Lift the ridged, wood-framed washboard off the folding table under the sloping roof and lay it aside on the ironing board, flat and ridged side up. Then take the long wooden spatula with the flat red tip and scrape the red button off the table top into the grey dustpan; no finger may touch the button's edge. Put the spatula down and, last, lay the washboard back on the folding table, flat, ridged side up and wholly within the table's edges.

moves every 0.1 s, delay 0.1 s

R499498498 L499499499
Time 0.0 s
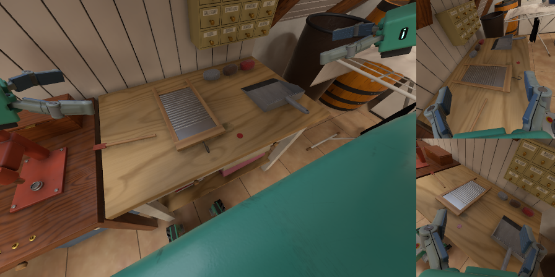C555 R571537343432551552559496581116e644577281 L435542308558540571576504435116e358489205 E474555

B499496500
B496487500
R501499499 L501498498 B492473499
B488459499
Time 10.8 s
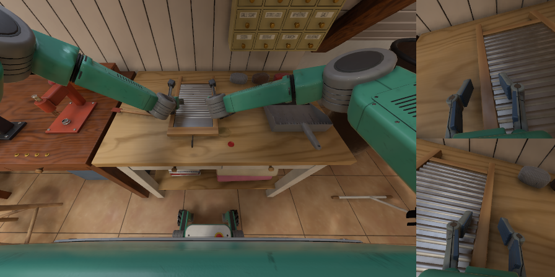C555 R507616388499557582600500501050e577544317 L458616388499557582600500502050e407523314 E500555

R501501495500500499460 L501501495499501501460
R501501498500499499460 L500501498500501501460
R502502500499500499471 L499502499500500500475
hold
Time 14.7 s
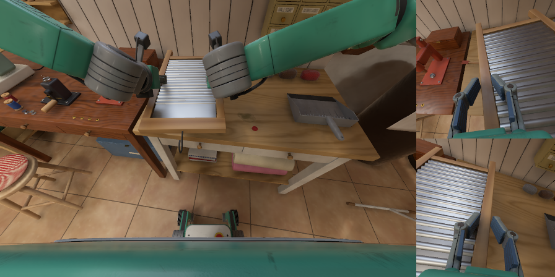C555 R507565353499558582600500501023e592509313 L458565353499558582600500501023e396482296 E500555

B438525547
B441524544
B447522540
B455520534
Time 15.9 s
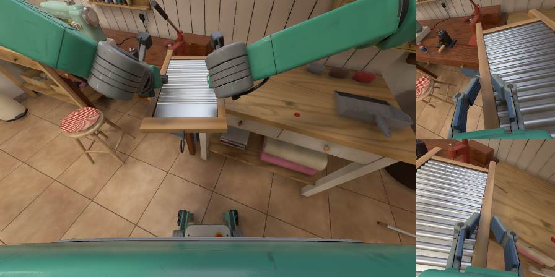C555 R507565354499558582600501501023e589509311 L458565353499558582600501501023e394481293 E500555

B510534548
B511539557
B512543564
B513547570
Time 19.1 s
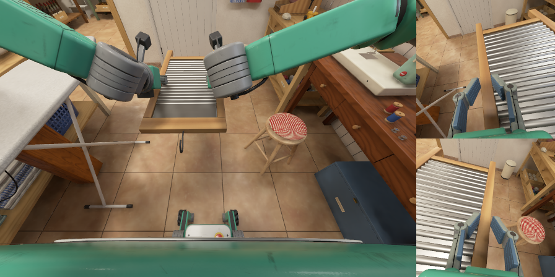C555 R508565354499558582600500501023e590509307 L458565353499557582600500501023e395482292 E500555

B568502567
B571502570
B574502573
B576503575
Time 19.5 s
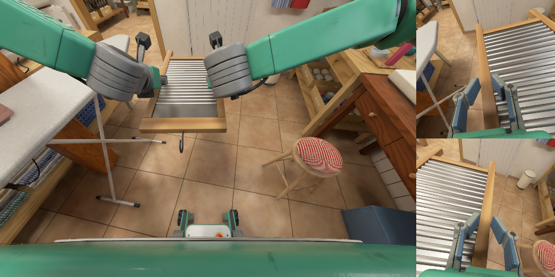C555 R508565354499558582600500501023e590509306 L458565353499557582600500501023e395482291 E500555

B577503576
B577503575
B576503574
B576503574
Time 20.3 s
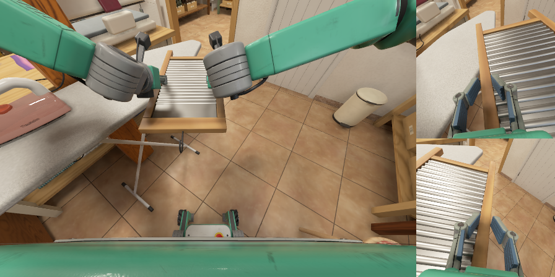C555 R507565353499558582600500501023e590509306 L458565353499557582600500501023e395482291 E500555

B560501559
B555501554
B550501549
B544501543
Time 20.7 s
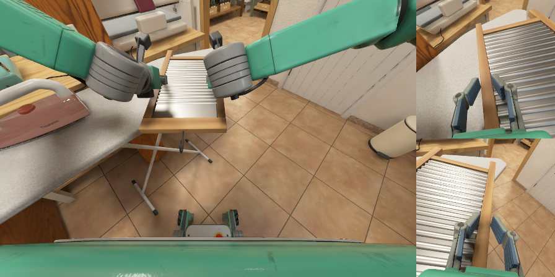C555 R508565353499558582600500501023e590509307 L458565353499557582600500501023e395482291 E500555

B537500537
B531500531
B524499524
B517500517
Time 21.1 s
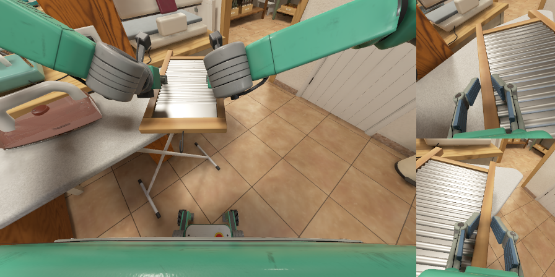C555 R508565353499558582600500501023e590509309 L458565353499557582600500501023e395482291 E500555

B510500510
hold
hold
hold
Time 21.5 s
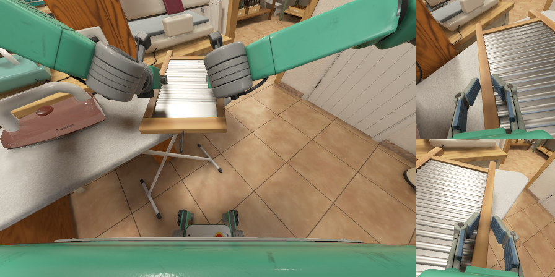C555 R508565353499558582600500501023e589509312 L458565353499557582600500501023e394482292 E500555

R499499501500502500500 L499498504500502500500
R496500504500505500500 L497500512500505500500
R491501508500508500500 L493501523500508500500
R488502511501511500500 L490502530500511500500
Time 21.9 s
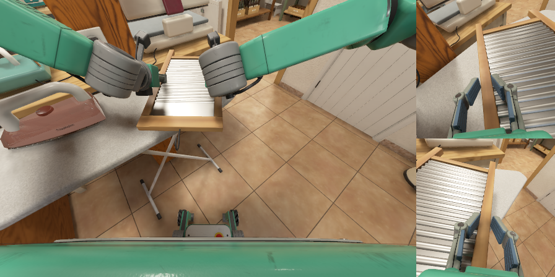C555 R507566355503558581600500496023e587510312 L457566357503558582600500496023e392483292 E500555

R485502513501513500500 L488503536500513500500
R483503514500514500500 L488503538501514500500
R482503515500514500500 L488503538501514500500
R483503514500514500500 L490502538501514500500
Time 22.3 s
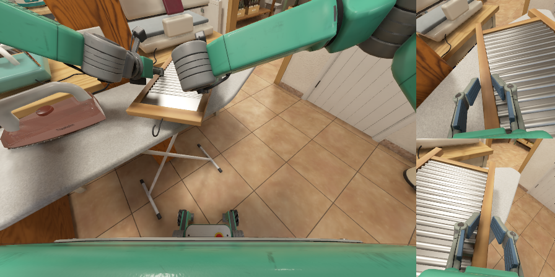C555 R501568361519558579597500477023e574513314 L452568372519558580597500477023e384488291 E500555

R483503514501514500500 L492502537501514500500
R483503514501514500500 L493502536501514500500
R485506512500512500500 L494506532500512500500
R488510509500510500500 L496509525500510500500
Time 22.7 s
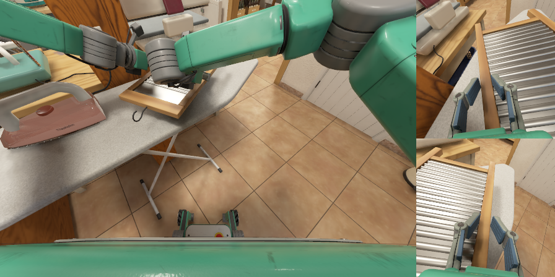C555 R493570368535558574591499458023e558517314 L448571388535558574591500458023e382493293 E500555

R493516505501506500500 L499515515501506500500
R497520501501503500500 L500519507
R500519499 L501519501
R501515498 L501514499
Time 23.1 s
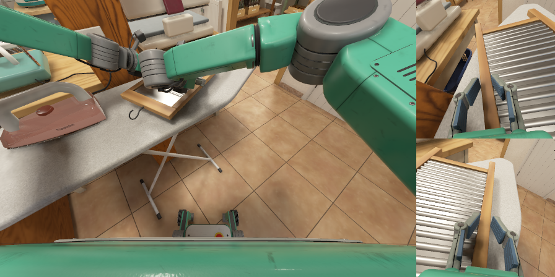C555 R490579370541557571587499450023e549525313 L447580394541558571587500450023e383502298 E500555

R502507498 L502507498
R501502498
L501498499
hold
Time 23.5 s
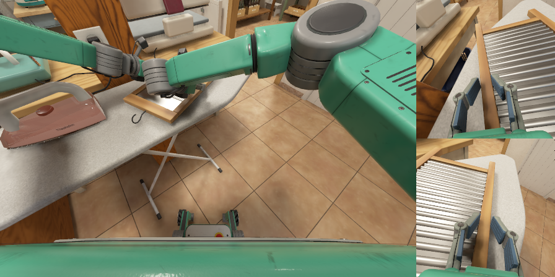C555 R490582370541557571587499450023e548526314 L447582394540557571587500451023e382505298 E500555

hold
hold
L501497498
hold
R500498497
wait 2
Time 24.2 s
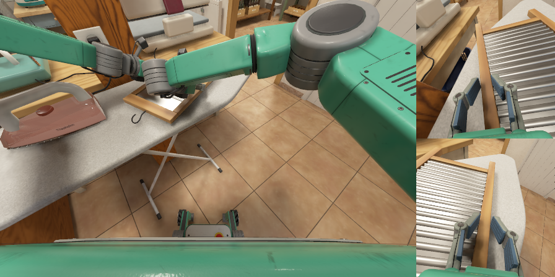C555 R490582370541557571587500450023e548526313 L447582394540557571587500451023e382505298 E500555

R500497498
hold
L502498499
R500500498 L502500499
R500502498 L502502498
R500504498 L501503498
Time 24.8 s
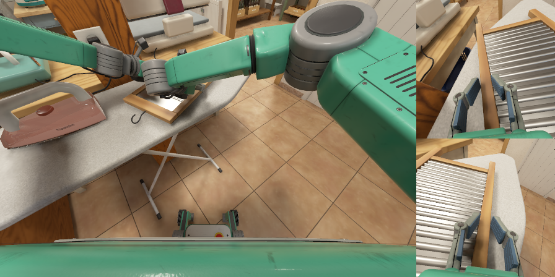C555 R490583370541558571587499450023e548527313 L447583395540557571587500451023e382505299 E500555

R500503498 L501503498
R501503498 L502503499
R501503498 L502503499
R501504498 L502503499
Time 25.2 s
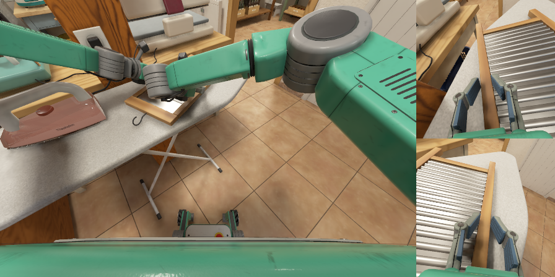C555 R490585370541557571587499450023e548528313 L447585394540557571587500451023e381508299 E500555

R500504498 L501503498
R500505498500500500500 L501505498
R501498499500500500500 L501498499
hold
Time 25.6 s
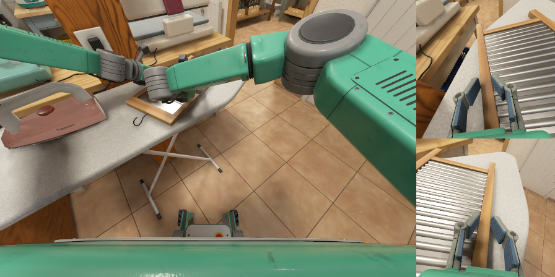C555 R490586371541556572587500450023e547529314 L447586395540557572587500451023e380510300 E500555

R501498499 L501498499
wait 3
R500498498500500500527 L501498498500500500527
hold
hold
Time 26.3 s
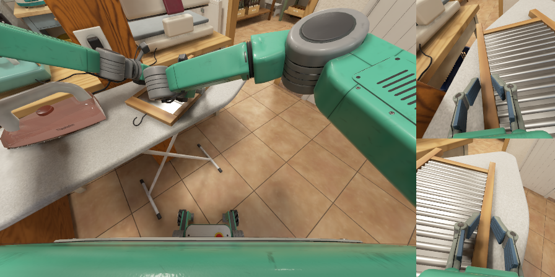C555 R490586370541557571587500450023e547529314 L447586395540557572587500451023e381509299 E500555

R501498499
hold
hold
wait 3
R502498499
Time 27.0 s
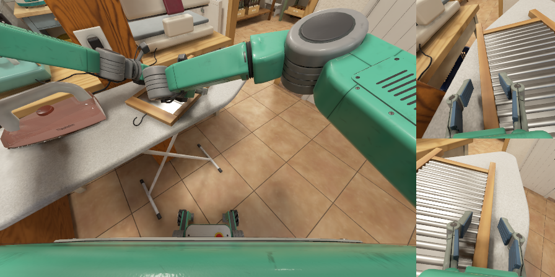C555 R490586370541557571587499450050e547529314 L447586395540557571587500451050e381509300 E500555

hold
R502498499
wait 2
R501493499 L501492499
R501486499 L501485498
R503477499500499501500 L501475496
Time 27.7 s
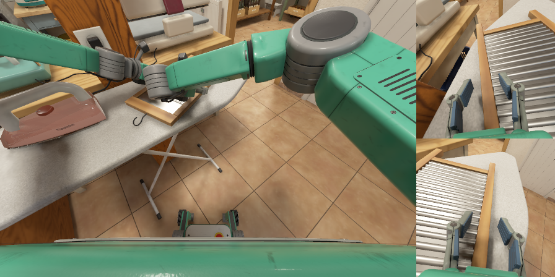C555 R490584370541557571587499450050e547528313 L447584395540557571587500451050e381508299 E500555

R505471498500498501500 L502469493500499500500
R513470496500494500500 L503467483500496500500
R521473495500490500500 L503469472500493500500
R529478494500485500500 L504472461500490500500
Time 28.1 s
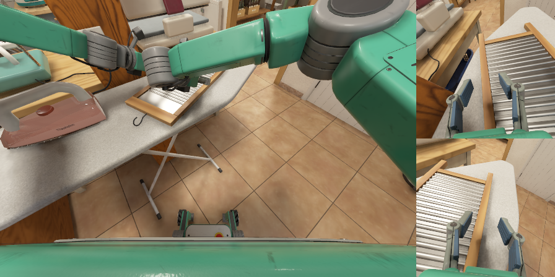C555 R493574370537557573590500456050e553522314 L448573390538557573589500454050e382498295 E500555

R534482493499482500500 L506473454500489500500
R538485492499481500500 L507475450499488501500e496476480
R539485491500481500500 L506476449499488501500e500475481
R538485491500481500500 L505477452500488500500e502477482
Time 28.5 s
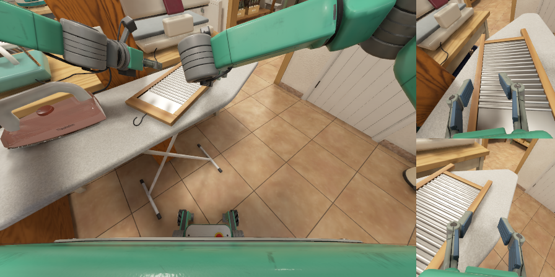C555 R507567367517558580598500480050e576513315 L449563372526557578595500469050e378489286 E500555

R537485491499481500500 L504480457500489500500e503480485
R537485492499481500500 L504485468500492500500
R537485492500481500500 L503490479500495500500
R536485492500481500500 L502495490499497500500
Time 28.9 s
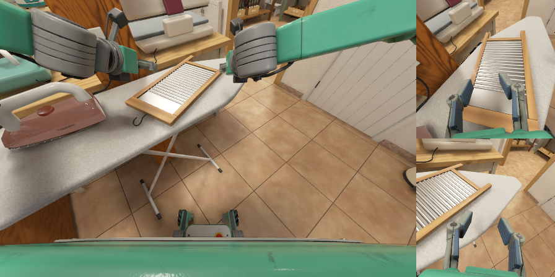C555 R522561364494558581600500507050e602508308 L450556356516557581598500481050e378480280 E500555

R535486491499482500500
R530488492500485501500
R522491494500488501500
R512494497500493500500
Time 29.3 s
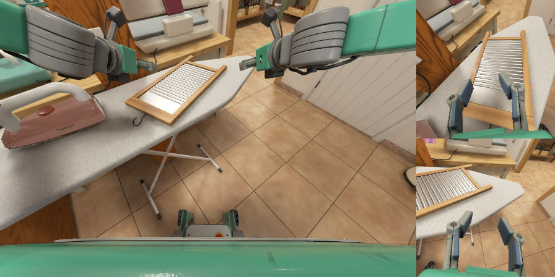C555 R534556361475557578595500530050e625508295 L450555355514558581599499483050e378479279 E500555

R505496499500497500500
hold
hold
hold
hold
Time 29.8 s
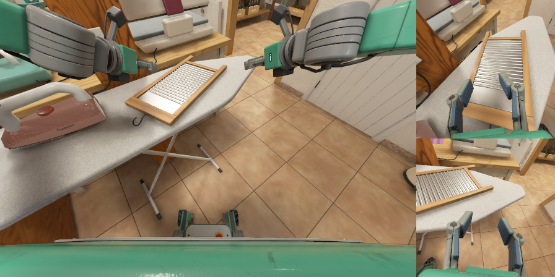C555 R537555361471557577594500535050e631509291 L450555355514558580599500483050e378479279 E500555

hold
R498498499 L498498499
hold
hold
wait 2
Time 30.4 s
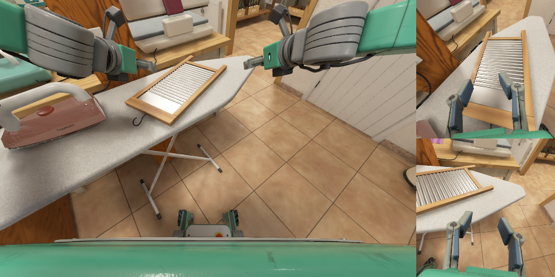C555 R536555361472558577594500535050e630509291 L450555355514558580599499483050e378479279 E500555

B499500498
B494500494
L500499498 B487501487
B479501479
R500497496500500500500 B472502471
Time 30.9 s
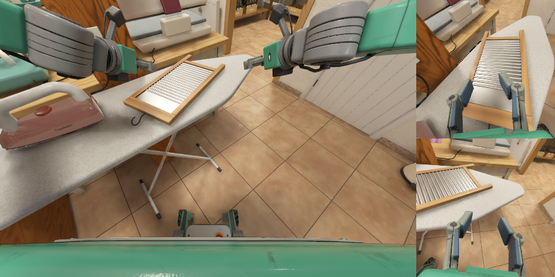C555 R536556360472558577594500535050e630509290 L450555355514558580599499483050e378479278 E500555

B465503464
B458504457
B452504451
R500498498 B447504445
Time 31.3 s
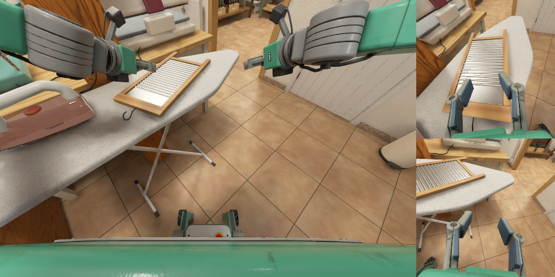C555 R536555360471558576594500535050e630508290 L450555355514558580599500483050e377479278 E500555

B442505439
B437506435
B433507431
B430508427
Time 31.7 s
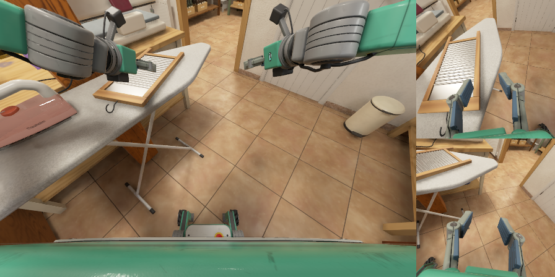C555 R536555360471558576594501535050e630509291 L450555355514558580599500483050e377479278 E500555

B427508424
B426508423
B425509422
B424509421
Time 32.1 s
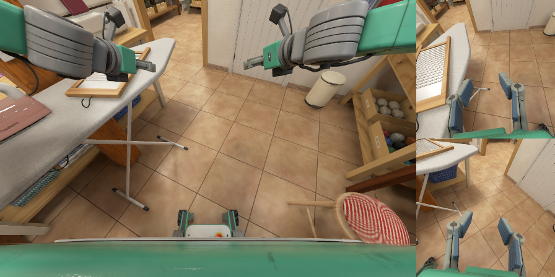C555 R536555360471558576594501535050e629509291 L449555355514558580599500483050e376479279 E500555

B424509421
B425508422
B426508423
B429507426
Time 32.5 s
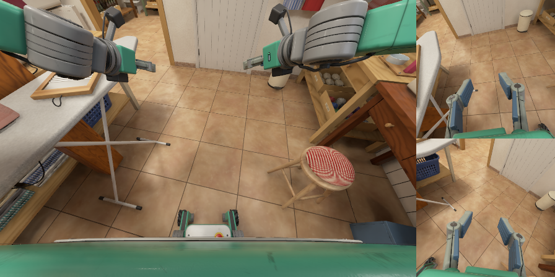C555 R536555361471558576594501535050e629508291 L449555355514558580599500483050e376479279 E500555

B432507429
B436507433
B440506438
B446505443
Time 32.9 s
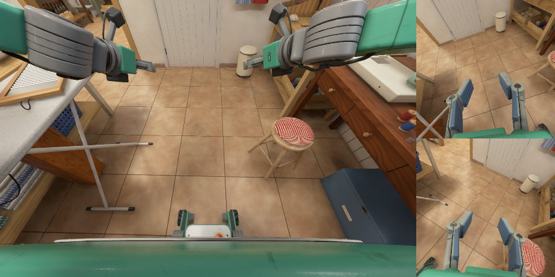C555 R536555361471558576594501535050e629509291 L449555355514558580599500483050e376479279 E500555

B450504448
B456504455
B463503462
B470502469
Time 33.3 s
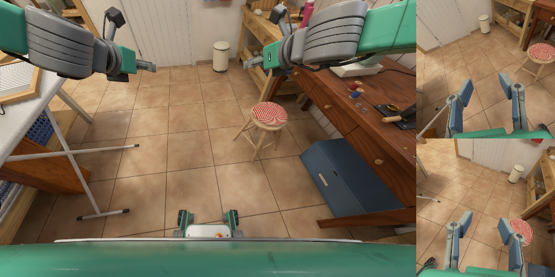C555 R536555361471558577594500535050e629509291 L449555355514558580599500483050e377479279 E500555

B477502475
B484501483
B492501491
B497499495
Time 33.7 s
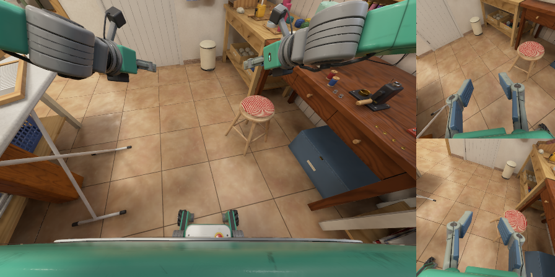C555 R536555361471558577594500535050e630509292 L450555355514558581599500483050e377479279 E500555

B499495492
B499489484
B498483474
B496477464
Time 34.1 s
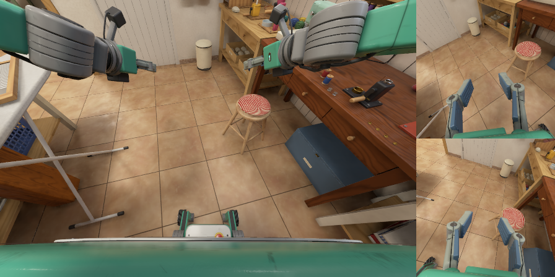C555 R537555361472558576594500535050e632509291 L450556355515558580599499483050e379479279 E500555

B495472456
B494467448
B493463440
B492459433
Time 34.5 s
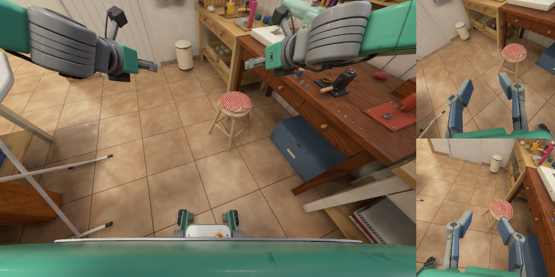C555 R538555360472558576594500535050e632509290 L451555355514558580599499483050e380479279 E500555

B491456428
B490453423
B490451419
B489449416
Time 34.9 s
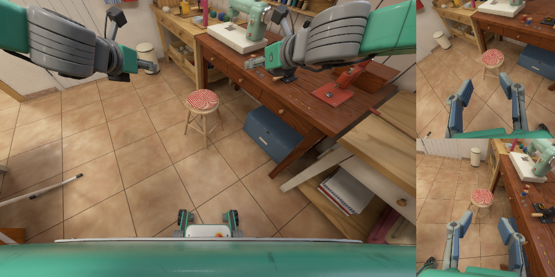C555 R537555360472558576594500535050e632509290 L450555355514558580599499483050e379479279 E500555

B489447415
B488446413
B489447413
B489448415
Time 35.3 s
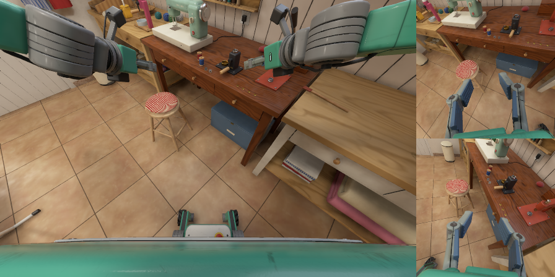C555 R537555360471558576594500535050e631509290 L450555355514558580599499483050e378479279 E500555

B489450418
B490452422
B491455426
B492458432
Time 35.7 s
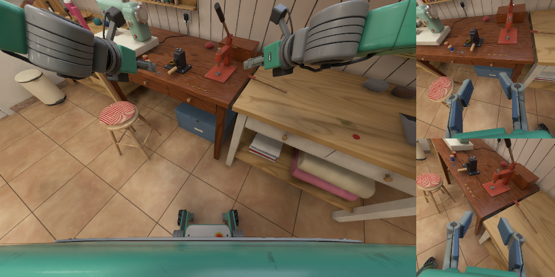C555 R536555360471558576594501535050e630509291 L450555355514558580599500483050e377479279 E500555

B492462438
B493467446
B494471453
B496476462
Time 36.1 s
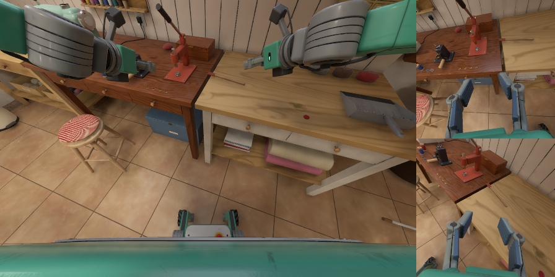C555 R536555360471558576594501535050e629509291 L449555355514558580599500483050e376479278 E500555

B497482471
B498488480
B499494489
B504497492
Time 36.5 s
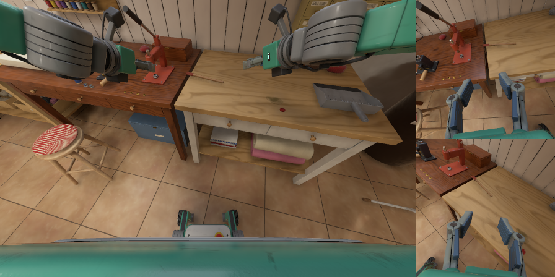C555 R535555361471558576594501535050e628508291 L449555355514558580599500483050e375479278 E500555

B512494485
B524488471
L504499502500500501500 B536481457
B546475445
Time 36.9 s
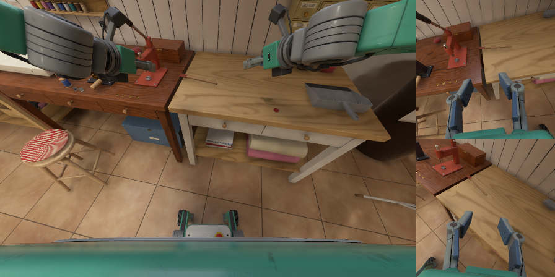C555 R536555361472558577594499535050e632509292 L450555355515557581599499483050e379479280 E500555

L507498501 B553471436
B557469430
B558469428
B556470431
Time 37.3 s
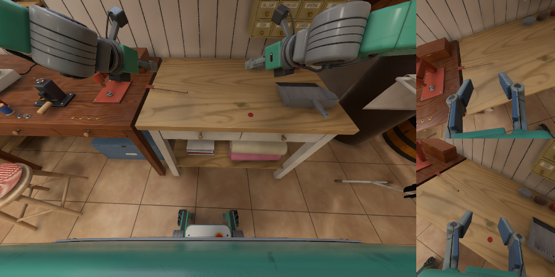C555 R538555361472558576594500535050e632509290 L451555355514558581599500483050e380479279 E500555

B551473436
B544477445
B534482456
B523488471
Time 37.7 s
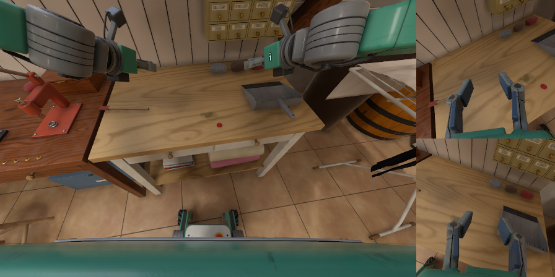C555 R536556360471558576594501535050e630509290 L450555355514558580599500483050e377479278 E500555

B511495486
hold
hold
hold
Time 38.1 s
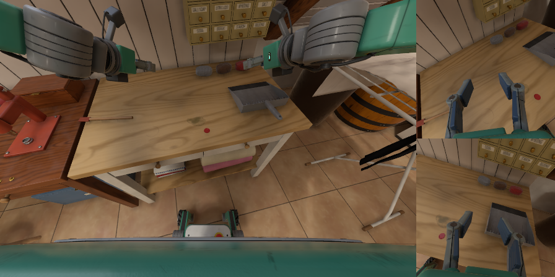C555 R535555360471558576594501535050e628508291 L449555355513558581599501483050e375479278 E500555

hold
hold
hold
hold
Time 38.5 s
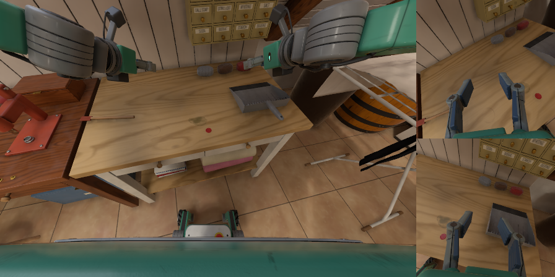C555 R536555361472558576594500535050e630509291 L450555355514558581599500483050e378479279 E500555

hold
hold
R505504501 L495502500500503500500
R512510504501501500500 L490507501499506500500
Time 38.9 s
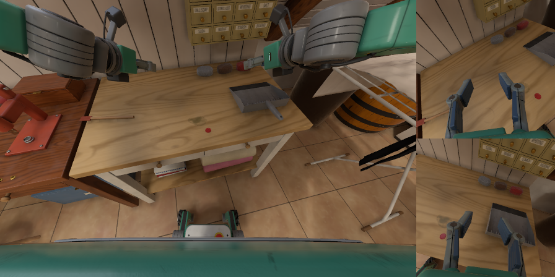C555 R536555361472558576594500535050e630509291 L450555355514558581599500483050e378479279 E500555

R522520509501502500500 L482514503499511500500
R529528512501503500500 L476518505499515500500
R534534514501503500500 L470522506498518501500
R536535515501503500500 L469523506498519501500
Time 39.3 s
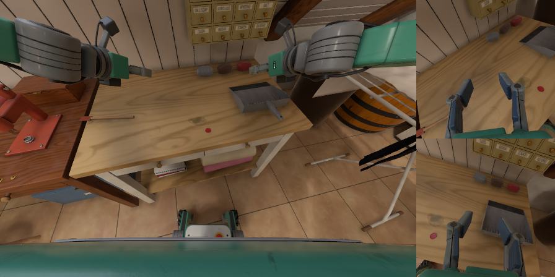C555 R544563364473557578595500532050e634514289 L443561357525559577595500469050e368485275 E500555

R539535515501504501500 L469522505498519501500
R539536515501504501500 L469521505498519501496
R537536515502504500500 L469519505498520501500
R534537514502503500500 L470519504498520501491
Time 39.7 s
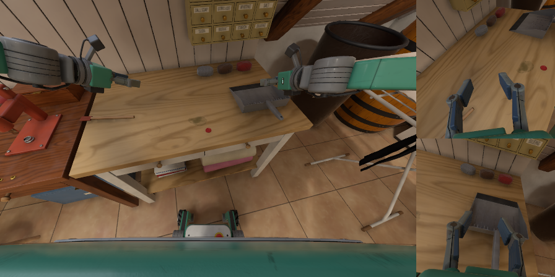C555 R560578371477556580596500528050e641524284 L431571359543561566583500445050e361490270 E500555

R527536510501502500500 L470519504499519502500
R520535506501502500500 L470519504498519502500
R510530503 L469519504498519502500
R504524501 L469519504498519502500e503518519
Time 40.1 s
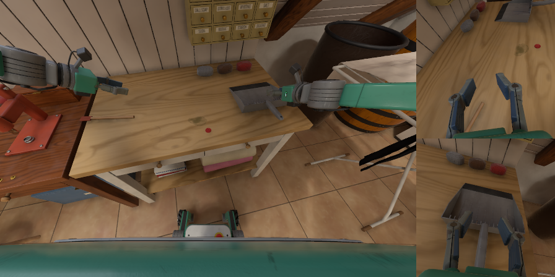C555 R571594376480555581597500524050e644533282 L418579362558564550565501424041e362490273 E500555

R500513500 L469520504499519502500e501523520
R500505498 L469520504499519502500
R500500499 L469519504499519502500
R500500499 L469519503499519502500
